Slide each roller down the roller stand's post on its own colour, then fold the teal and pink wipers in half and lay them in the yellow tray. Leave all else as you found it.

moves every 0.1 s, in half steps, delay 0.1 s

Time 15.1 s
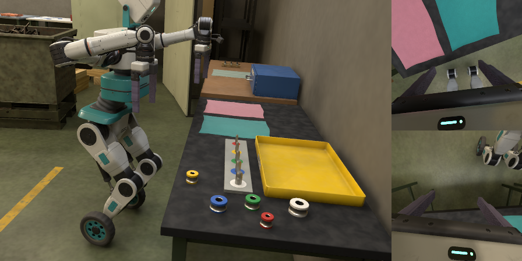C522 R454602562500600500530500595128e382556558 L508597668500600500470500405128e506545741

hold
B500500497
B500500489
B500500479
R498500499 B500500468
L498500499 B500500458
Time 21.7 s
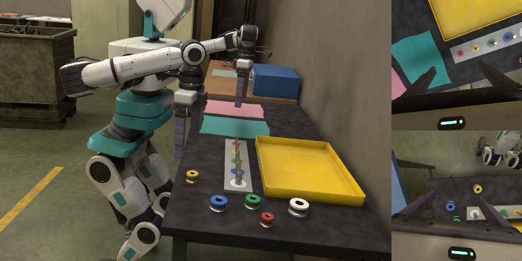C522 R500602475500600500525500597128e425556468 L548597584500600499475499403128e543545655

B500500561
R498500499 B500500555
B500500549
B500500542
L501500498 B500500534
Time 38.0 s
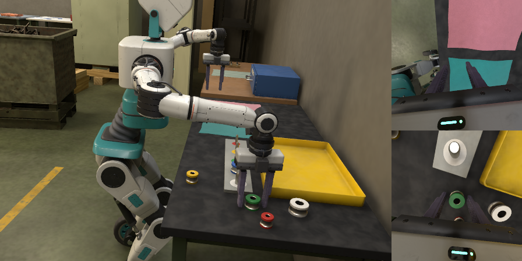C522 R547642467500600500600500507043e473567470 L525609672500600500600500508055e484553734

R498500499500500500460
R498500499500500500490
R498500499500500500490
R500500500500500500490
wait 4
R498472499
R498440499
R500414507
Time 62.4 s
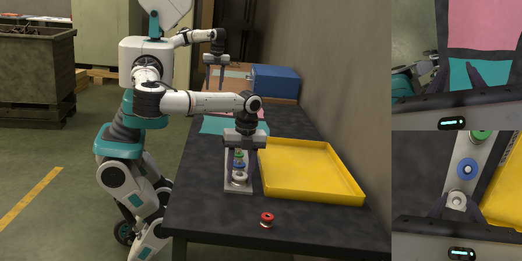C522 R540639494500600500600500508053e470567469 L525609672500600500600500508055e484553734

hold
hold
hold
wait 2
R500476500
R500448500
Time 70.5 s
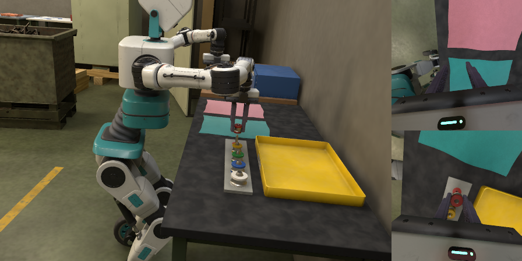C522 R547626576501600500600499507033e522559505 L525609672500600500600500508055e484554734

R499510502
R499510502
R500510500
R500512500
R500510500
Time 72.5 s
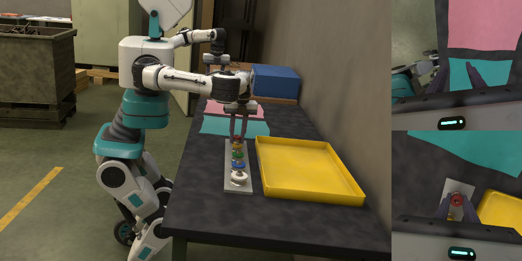C522 R547639576500600500600500508033e523564505 L525609672500600500600500508055e484554734

hold
hold
hold
R499478502506500502500e495486494 L523512492500500500497
R499454504512500501500 L547524482503502500494
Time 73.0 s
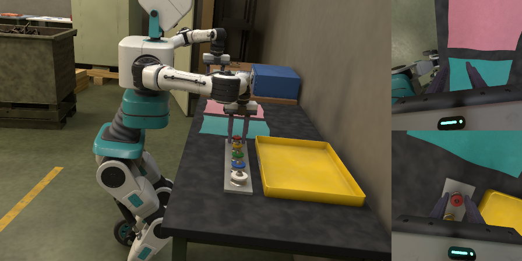C522 R547637576500600502600500508047e523563504 L527610671500600500600500508055e485554733

R503432507516502502500 L568534472504504501500
R502424514519502501500 L582540467504504501491
R510438541520502502500 L587542466506504499500
R518464571522502503500 L583540468504504498500
R523488592522502503500 L569534475e544502455
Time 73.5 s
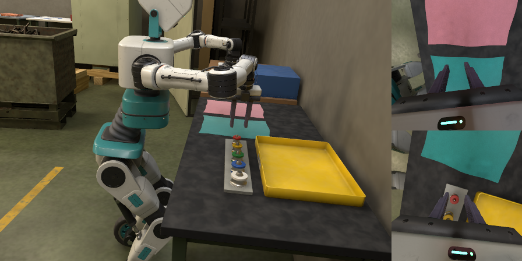C522 R549621585499598519600500506047e521560503 L548620663499600504600501504046e503556720

R525500596522502501497 L549524483502502497500e531502466
R523506592522504501500 L526510491e514500483
R520506583522504501500 L508504496e503498495
R517506566517502500500 Le499502502
R514502546511500498500 L500498500
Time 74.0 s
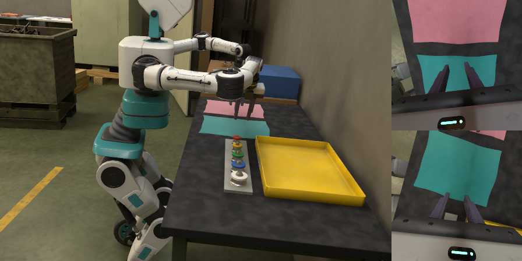C522 R555622608498593537600501504044e528564514 L554623660500600505600500503046e507556715

R507502525506500499500
hold
hold
hold
hold
hold
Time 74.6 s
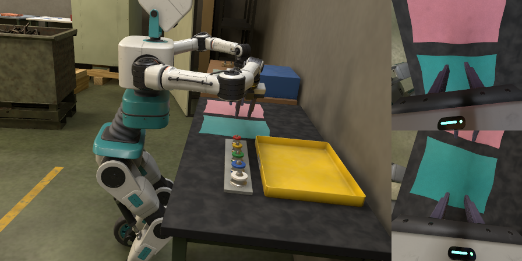C522 R556622611498592539600500504044e528565516 L554623661500600505600500503046e507556715

R488518496500506500500 L501516498500506500500
R477536491500514500500 L501534496499512502500
R471548489500518500500 L499550494499518502500
R468554490500518500500e489514478 L502556494500520500500e502516501
R476556493500512500500e492516484 L499556494e505522496
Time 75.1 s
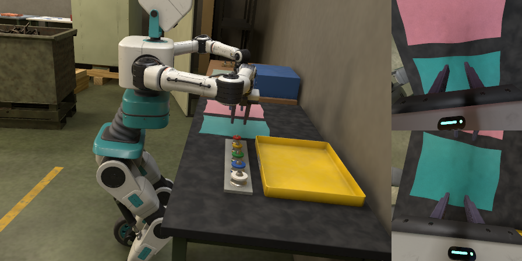C522 R550632609503592539600500492044e526568511 L555633660500600505600500491046e508560715

R491552496e496520492 L498548496500504500500
R498540499 L497538498
R500526500 L500526500
R500520500500500500500 L500520500
R500516500 L500516500
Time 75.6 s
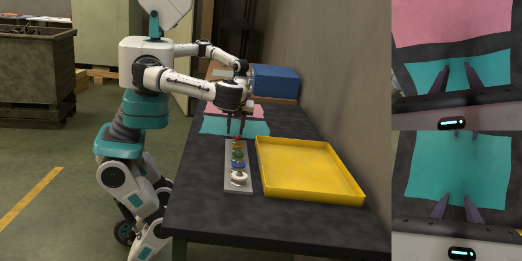C522 R549642609504592539599500490044e526572511 L554642659500600505599500489046e508565715

R500508500 L500510500
hold
L500504500500500500497
hold
hold
L500504500502500501508
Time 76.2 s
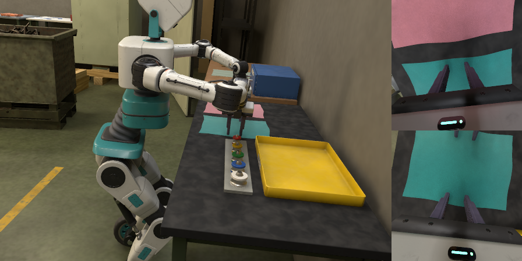C522 R549642609504592539599500490044e526573510 L554643659501600505599500490044e508565715

hold
hold
R500508500497500500493 L502504501502500501494
R500508500497500500490 L500504503503500500490
R500508500497500500490 L500504503503500500490
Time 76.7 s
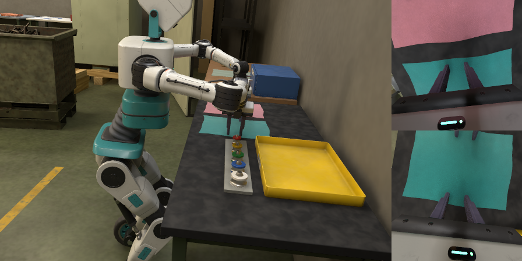C522 R549642609504592538599500490035e526572511 L554643659501600506599500489044e509565714

R501508498499500502490 L502504501500500500490
R501508498500500500500 L500506500499500502490
R501508498500500500491 L500506500499500502490
L500504500500500500490
R501508498500500500493
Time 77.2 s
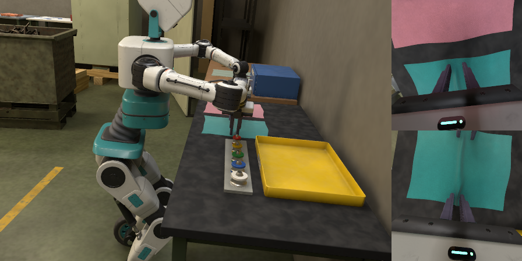C522 R549642609504592539599500490017e526572511 L554643659500600506599500489025e509565714

L502506501499500502490
R501508498500500500495 L502506501497500500490
R501508498500500500495 L502506501498500499490
hold
L503506502500500500493
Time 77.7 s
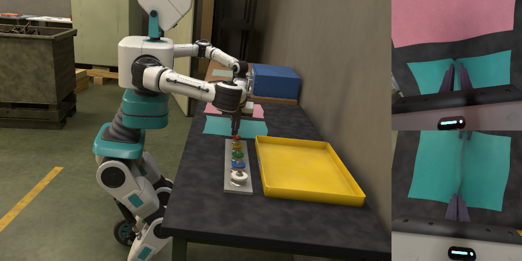C522 R549642609505592539599499490003e526573510 L554643659500600505599500489015e508565715

R500508500502500501500 L504504501499500502493
R500506500 L504504501498500499493
R500504500 L502502501498500499495
R500502500
R500500500 L500498500
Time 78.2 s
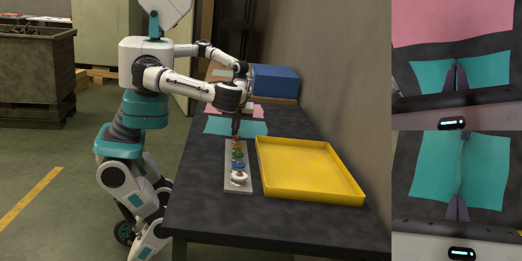C522 R549642609504591540599500490003e526573510 L554643659500600503599500489002e508566715

R500494500 L500492500
R500488500497500500500 L502486501503500500500
R500476500 L500476503
R500470500 L500470500
R498478499 L500478500
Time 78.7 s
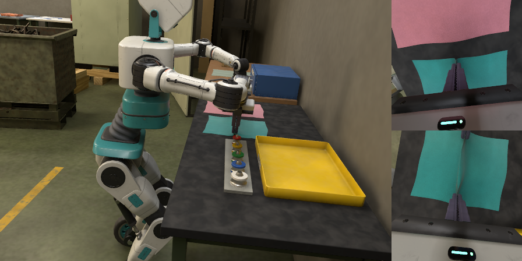C522 R549637609504592539599500490003e526571510 L554638659501600505599500489002e508563715

L500492500
hold
hold
R498478499498502499500 L502478501501502498500
R497452500500504497500 L503452500502504497500
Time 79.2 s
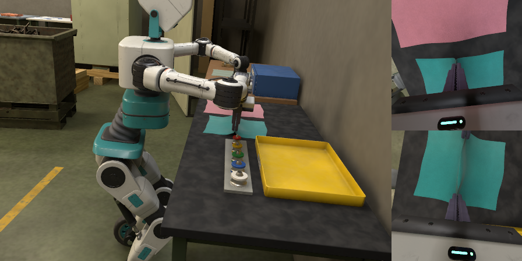C522 R549635609505592539599500489003e526569510 L554636659501600505599500489002e508562715

R496430499501506496500 L506430499503506495500
R494418501501508496500 L506418499503506495500
R493412500498508496500e498446503 L506410499505508493500
R493410503498508496500 L508408499505508493500e496452492
R502412501499508494500 L514412498505508493500
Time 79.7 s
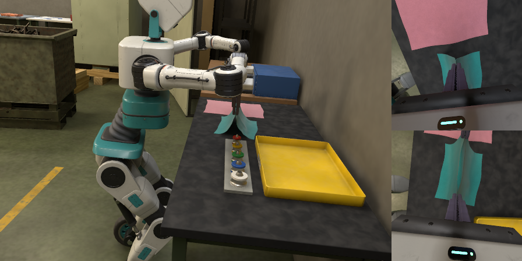C522 R547612609511592538598495482003e525557510 L556613659507599508598494482002e507552714

R508418499499508494500 L522418496502508494500
R510434500498514496500 L533436494503512492500
R508452503499520494500 L542452493503520492500
R504464505499526494500 L550464491504526491500
R503470507497530493500 L554470489502530490500
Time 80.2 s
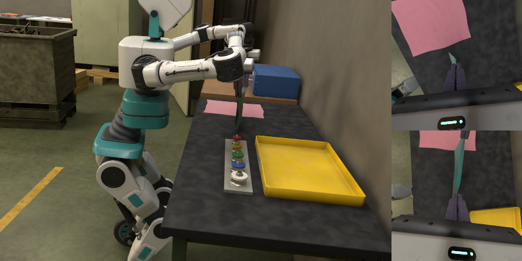C522 R549596609522591534594490467003e524547513 L566597657515599508594489467002e509545708

R504474508497532493500 L556474486501532488500
R506476509497532493500 L559476483501532488500
R510478510497534493500 L559478478501532488500
R512480511496534492500 L558480480501532488500
R512482514495532494500 L558482480499532487500
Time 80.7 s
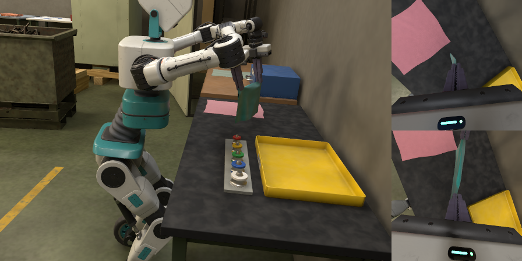C522 R551590612535590524580484442003e525540520 L580591653525597504580482443002e512544703

R514482515495532494500 L558482477498532489500
R516482516495532494500 L557480474498532489500
R516482516495532494500 L556480473496532488500
R516482516496530495500 L549484476496528488500
R514486515496526495500 L541486480497524490500
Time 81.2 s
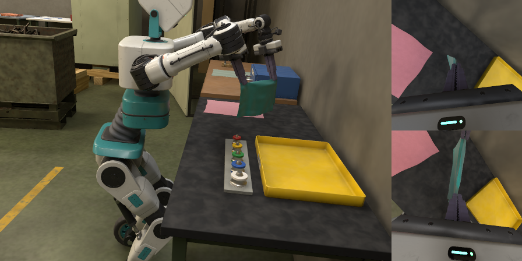C522 R555584616546589506556476421003e525530537 L596585646534594492556473422002e516544695

R509492509497514498500e494484530 L524490487499514494500
hold
hold
L500500500
hold
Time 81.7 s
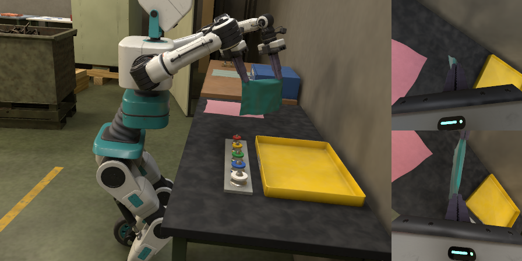C522 R556583617547588502551475418003e524528541 L599584644536593489551471419002e517544693

hold
B500500496
B500500486
B500500473
R500500497500502500500 L501500496 B500500460
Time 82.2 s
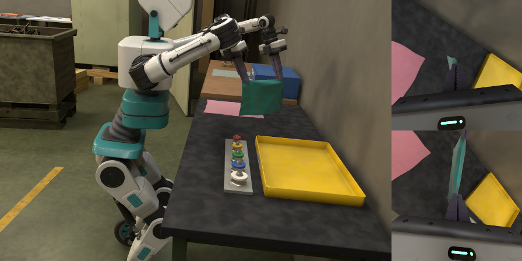C522 R557583613547588500548475416003e521528538 L601584638535593488547471417002e521544690

B501500449
R500500497 B501500440
L501500498 B501500433
L501500498498502499500 B500500428
B500500425
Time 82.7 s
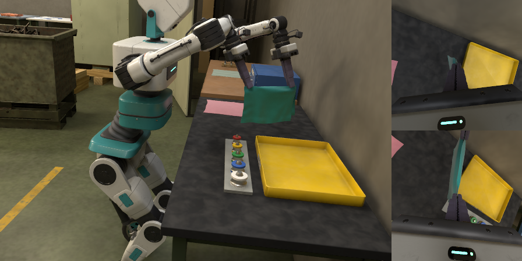C522 R556584585545588489526475407003e504528521 L604584599531593480527471408002e538544669

L500500500 B501500424
L498500499501500498500 B501500426
L500500500 B501500431
B500500437
B500500446
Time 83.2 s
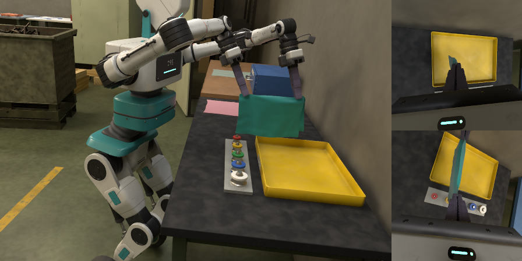C522 R546584555541588477500475403003e479528507 L597584555525593472501471404002e552544640

B500500456
L502500501 B501500467
B501500480
R502500501 L502500504
R502500504
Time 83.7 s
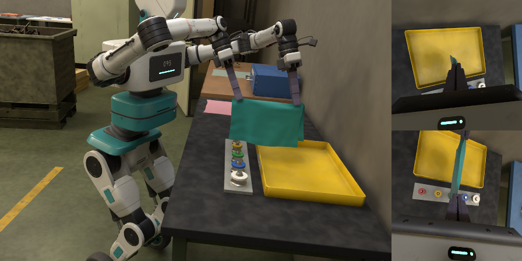C522 R541584544538588473490475404003e469528503 L591584539522593470490471405002e555544628

hold
L500500500
hold
hold
hold
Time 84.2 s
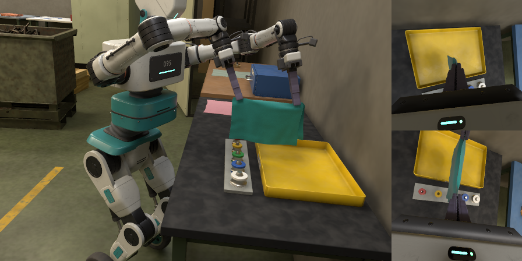C522 R541584544538588473490475404003e469528504 L591584540522593469491471405002e556544629

hold
R503500500 L502500497498500499500
R517500490500500497500 L517500490494500498500
R534502480 L534502483487498498500
R552504468501498496500 L552504471478498497500
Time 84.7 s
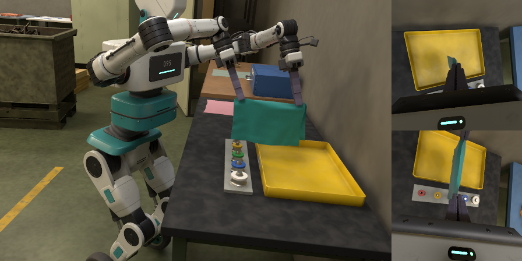C522 R545584542539588473490475404003e470529503 L595584538523591465491466406002e556546629

R564504464500496493500 L566504466472496495500
R564502464500498490500 L565502463470496494500
R557502467499498492500 L560502467473496493500
R551500470500496493500 L554502472477496494500
R548502473500498493500 L550502474479496495500
